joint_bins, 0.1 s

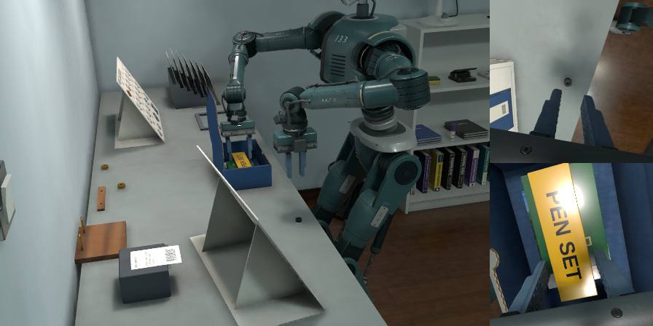R joints 86 24 -109 96 88 -57 -17, 439 -25 53, 1 23 -97, 100 -3 0, 56. L joints 109 77 -119 123 88 -79 -45, 355 336 140, -1 0 -100, -100 -1 1, 26. Torso joints 416. Base. Camera 768 1681 786, -18 -90 -40, -98 21 -4

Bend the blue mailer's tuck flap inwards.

131 129 130 132 130 125 129 130 128 128 128 128 128 128 128 60 128 128 128 128
